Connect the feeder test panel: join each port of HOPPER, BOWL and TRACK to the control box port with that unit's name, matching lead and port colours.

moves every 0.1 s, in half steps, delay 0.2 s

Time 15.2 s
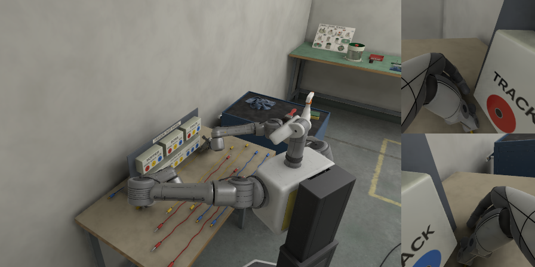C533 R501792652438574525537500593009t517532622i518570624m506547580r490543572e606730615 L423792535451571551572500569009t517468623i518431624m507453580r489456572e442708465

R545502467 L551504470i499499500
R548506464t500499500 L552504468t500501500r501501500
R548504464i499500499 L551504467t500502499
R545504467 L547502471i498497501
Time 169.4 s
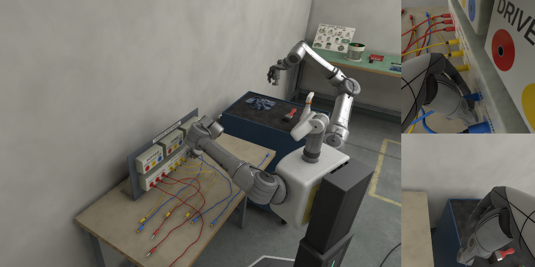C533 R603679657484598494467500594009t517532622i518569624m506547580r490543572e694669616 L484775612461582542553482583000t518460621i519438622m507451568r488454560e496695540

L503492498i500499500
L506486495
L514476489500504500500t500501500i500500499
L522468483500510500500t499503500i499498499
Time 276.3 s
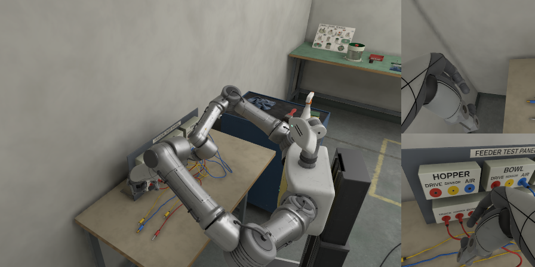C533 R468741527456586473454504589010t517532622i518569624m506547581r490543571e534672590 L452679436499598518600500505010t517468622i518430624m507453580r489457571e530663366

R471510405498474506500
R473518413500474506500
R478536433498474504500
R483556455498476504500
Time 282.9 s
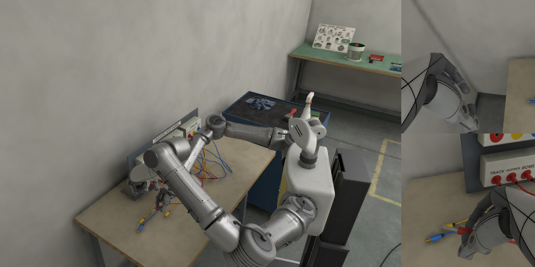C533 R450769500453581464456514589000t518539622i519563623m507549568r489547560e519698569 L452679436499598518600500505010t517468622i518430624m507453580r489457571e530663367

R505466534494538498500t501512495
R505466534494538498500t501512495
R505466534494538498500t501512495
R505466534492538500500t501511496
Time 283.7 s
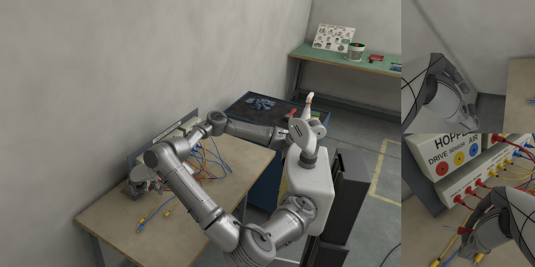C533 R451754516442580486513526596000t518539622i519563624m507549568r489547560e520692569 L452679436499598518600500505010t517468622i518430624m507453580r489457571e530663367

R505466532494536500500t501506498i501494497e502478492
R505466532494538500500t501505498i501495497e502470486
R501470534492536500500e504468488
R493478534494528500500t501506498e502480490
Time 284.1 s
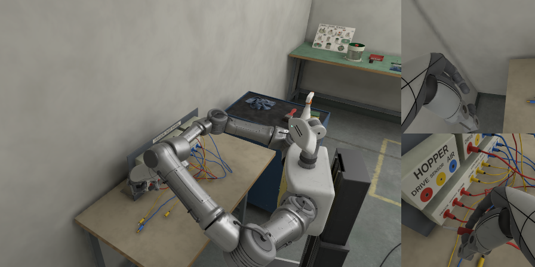C533 R451748523440580497536531588001t518539622i519563624m507549568r489547560e520689569 L452679436499598518600500505010t517468622i518430624m507453580r489457571e530663366

R483486534496518500500t501505499i501495498
R475498531498510500500
R473504525
R479504517500502500500
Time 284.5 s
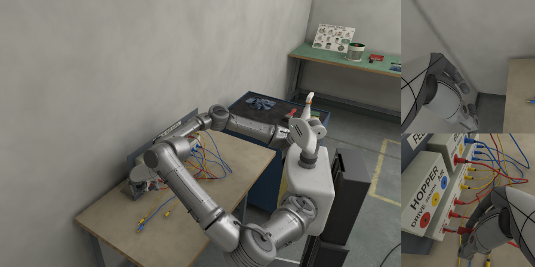C533 R449743530440580506554534577001t518539622i519564623m507549568r489547560e521684568 L452679436499598518600500505010t517468622i518430624m507453580r489457571e530663367

R490502510
hold
hold
hold
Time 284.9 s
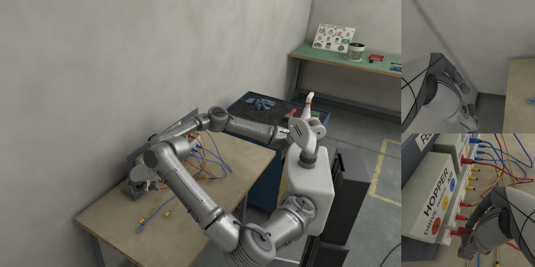C533 R444745534441580507556534576001t518539622i519564623m507549568r489547560e520686567 L452679436499598518600500505010t517468622i518430624m507453580r489457571e530663366

hold
R502498502
R500496504500498500500
R496496504500496500500
R496494504498496500500
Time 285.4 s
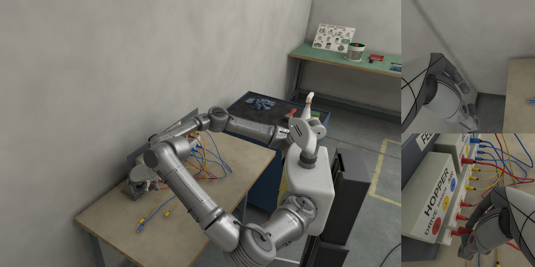C533 R444745534440580507555534576001t518539622i519564623m507549568r489547560e520686567 L452679436499598518600500505010t517468622i518430624m507453580r489457571e530663366

R494496506
R494496508
R494498508
hold
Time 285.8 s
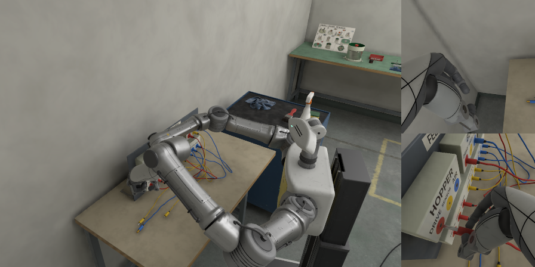C533 R443744535440580505554535577001t518539622i519564623m507549568r489547560e520686567 L452679436499598518600500505010t517468622i518430624m507453580r489457571e530663366

hold
R502498502
hold
hold
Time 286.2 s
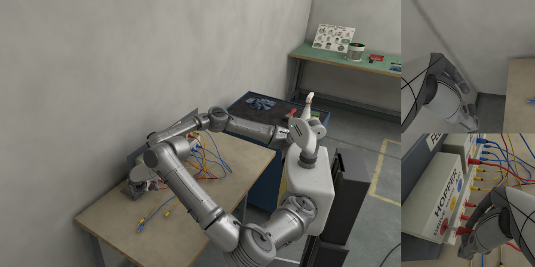C533 R442744535441580505554535577001t518539622i519564623m507549568r489547560e520686567 L452679436499598518600500505010t517468622i518430624m507453580r489457571e530663366

R500498504t501507497i501493497m500500501
R494498508t501512495i502488494m500500502r500499501
R490498512t502517493i503484492m500500501
R486498514t501516494
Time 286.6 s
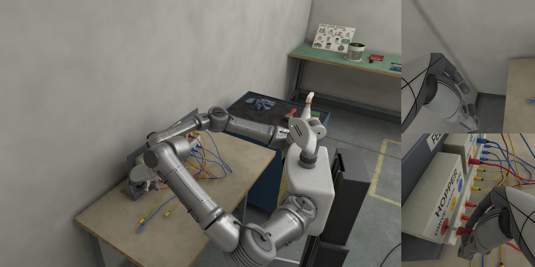C533 R441744536440580505554535577001t518539622i519564623m507549568r489547560e520686567 L452679436499598518600500505010t517468622i518430624m507453580r489457571e530663366

R484498514t501516494m500500499r500501499
R481500517t502519492i504481489
R479502517t502522490i505477487
R479502519t503525488i506475484
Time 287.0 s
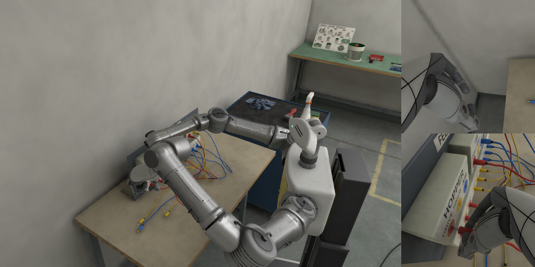C533 R438744538441580505554535577000t518540621i519563623m507549568r489546561e520687566 L453679435499598518600500505010t517468622i518430624m507453580r489457571e530663367

R477502521t503529486i506472482
R477502519t504532483i507470479
Rt504533481i507469478
R496498508t504533481
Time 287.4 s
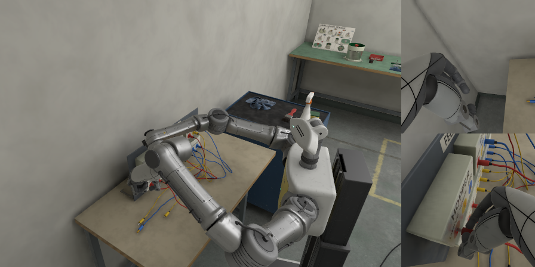C533 R436744539441580505554535577000t518540621i519563622m507549568r489547560e519688565 L453678435499598518600500505010t517468622i518430624m507453580r489457571e530663367

R500498506t504533481
R502498504t504533481
Rt504533480i507469477
Rt504533480
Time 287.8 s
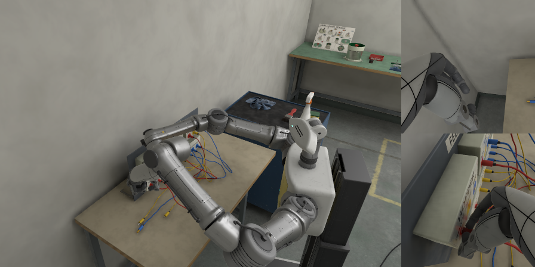C533 R434744540441580505554535577000t518541622i519563622m507549568r489547560e519688565 L452679436499598518600500505010t517468622i518430624m507453580r489457571e530663367

Rt504533480
Rt504533480
Rt503526486i505475484
R502498504t501509497i502490496
Rt500499500i500501500
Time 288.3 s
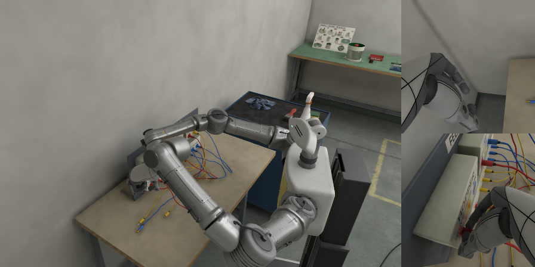C533 R434744540440580505554535577000t518541622i519563622m507549568r489547560e519688565 L452679436499598518600500505010t517468622i518430624m507453580r489457571e530663367

R502498504
R504498502500498502500t500499500
R510500496502500504500i500501500
R518502493504500504500t500498500i500503500
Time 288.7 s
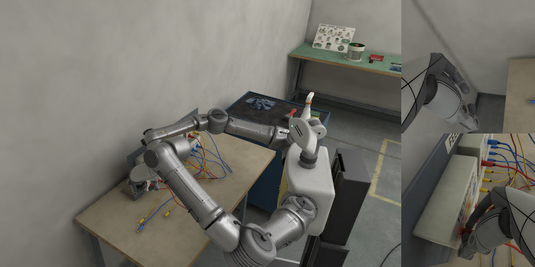C533 R435744540440580505554535577001t518539622i519564623m507549568r489547560e519688565 L452679436499598518600500505010t517468622i518430624m507453580r489457571e530663367

R524502489504500506500t500498500
R526502489504502506500t500498499
R522502491504502506500i500499500
R516502492504500504500
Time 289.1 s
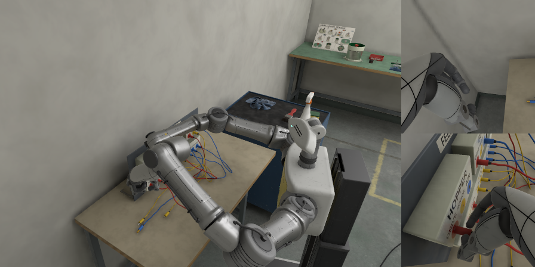C533 R438745538437577507552535578005t517536622i519567623m507549568r489547560e520687567 L452679436499598518600500505010t517468622i518430624m507453580r489457571e530663366

Rt500498500m500499504r500498503
Ri499501501m500499506r500499505
Rt500498501m500500506r500499506
Rm500500507r500499506
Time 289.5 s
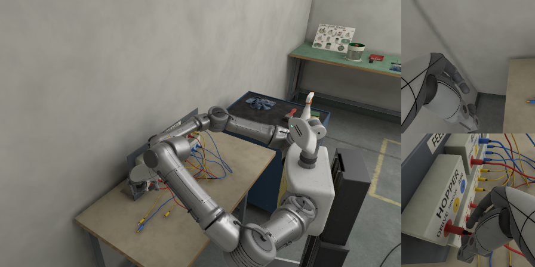C533 R440745537435576509552535578006t517535621i519566623m507548570r489546562e520686567 L452679436499598518600500505010t517468622i518430624m507453580r489457571e530663366

Rt500500501i500499500m500499507r500498506
Rt501504500i501495500
Rt501505500
Rt501505500i501495500r500500501
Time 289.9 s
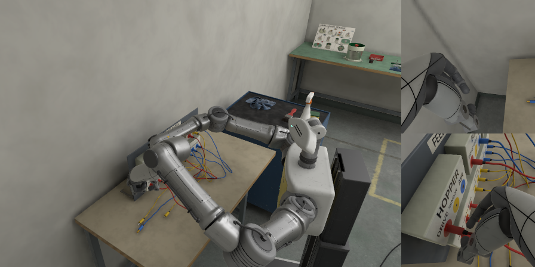C533 R440745537435576509552535578007t517534622i518567624m507547579r489544570e520686567 L452679436499598518600500505010t517468622i518430624m507453580r489457571e530663366

Rt501505500i500495500
Rt501505500i500495500
Rt500499500i500495500
R504498502t501505499i501496498m500501500
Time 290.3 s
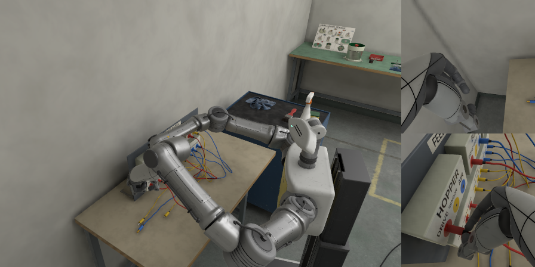C533 R440745537435576509552535578000t518540622i519560624m507546580r489544571e520686567 L452679436499598518600500505010t517468622i518430624m507453580r489457571e530663366

Rt502514494i503487492m500500497r500500497
Rt503523490i505480487m500500496
Rt503523489i504479486r500500497
Rt502520491i503481488m500500497r500500497
Rt502521491i504481488m500500497r500500497
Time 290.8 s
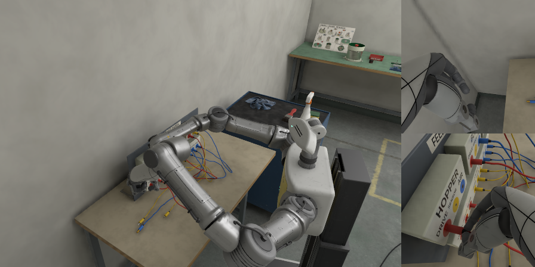C533 R440745537435576509552535578000t518541622i519559624m507547577r489544569e520686567 L452679436499598518600500505010t517468622i518430624m507453580r489457571e530663366

R502498504t503523489i505479486m500500497r500500497
R500498506t503524488i505478485m500500497r500501497
R494498510t503524488m500500497r500501497
R490496514t503524488m500500497r500501497
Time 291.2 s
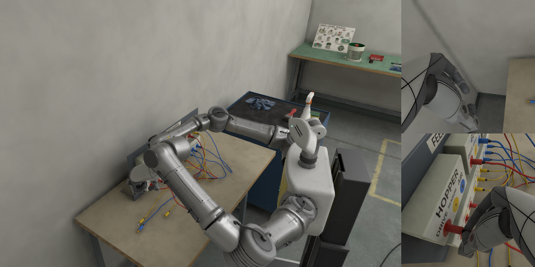C533 R440745537436576509552535578000t518542622i519558624m507547574r489544565e520686567 L452679436499598518600500505010t517468622i518430624m507453580r489457571e530663366

R485498518t503523489m500500497r500501497
R483498518t503523489m500501497
R486498516t503523489r500501499
R490498514t503523489m500501499
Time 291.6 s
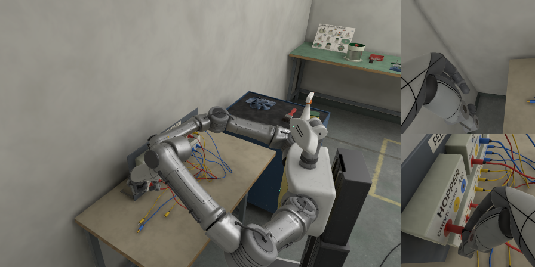C533 R440745537436576509552534578000t518542621i519558623m507547570r489545561e520686567 L453678435499598518600500505010t517468622i518430624m507453580r489457571e530663367

R494498510t503523489m500501499
R498498508t503523489
Rt503523489
R498496508t503524489
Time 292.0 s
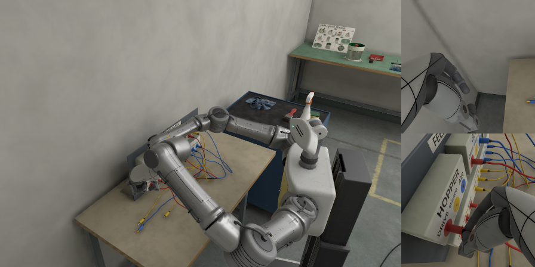C533 R440745537436576509552535578000t518542622i519558623m507549568r489546561e520686567 L452679436499598518600500505010t517468622i518430624m507453580r489457571e530663367

Rt503524489
Rt503523489
Rt503523489
Rt501516493i503485491m500500502r500500502
Rt499502498i500500497m500499504r500499506
Rt499492500i499510500m499498510
